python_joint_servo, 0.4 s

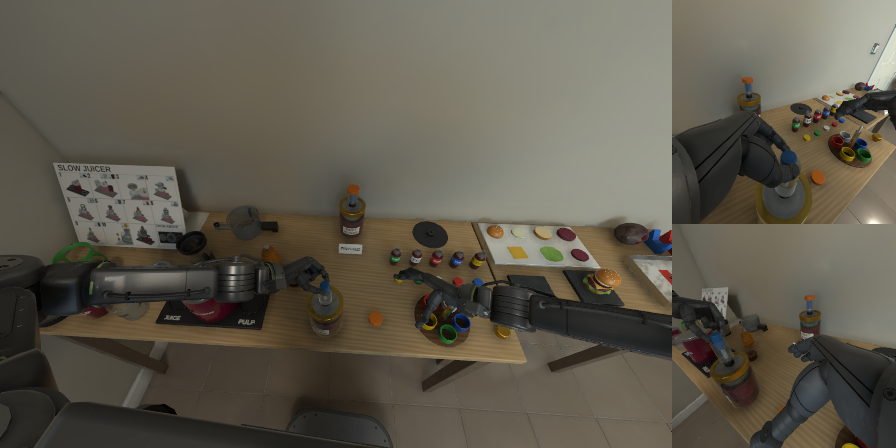R joints 78 66 -122 118 32 2 90, 391 -122 210, -24 71 -66, 95 33 0, 81, tips 13 -21 98, 18 99 100, 4 100 99, -11 100 97, -24 97 79. L joints 59 62 -97 127 17 -23 105, 396 70 227, -13 -69 -71, -98 19 0, 9, tips 13 -24 104, 13 -53 105, 5 -38 53, -8 -36 47, -18 -35 43. Torso joints 881. Camera 131 9 748, 66 8 -75, 12 -99 0
right.servo_j([1.356, 1.149, -2.128, 2.055, 0.561, 0.043, 1.578])
right.gripper.move(0.081)
right.move_thumb(0.013, -0.021, 0.098)
right.move_index(0.018, 0.099, 0.100)
right.move_middle(0.004, 0.100, 0.099)
right.move_ring(-0.011, 0.100, 0.097)
right.move_little(-0.024, 0.097, 0.079)
left.servo_j([1.021, 1.085, -1.696, 2.210, 0.294, -0.393, 1.840])
left.gripper.move(0.009)
left.move_thumb(0.013, -0.024, 0.104)
left.move_index(0.013, -0.053, 0.105)
left.move_middle(0.005, -0.038, 0.053)
left.move_ring(-0.008, -0.036, 0.047)
left.move_little(-0.018, -0.035, 0.043)
torso.move(0.881)

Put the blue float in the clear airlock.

right.move_index(0.018, 0.102, 0.097)
left.gripper.move(0.013)
left.move_thumb(0.013, -0.021, 0.104)
left.move_index(0.013, -0.056, 0.105)
left.move_ring(-0.008, -0.036, 0.048)
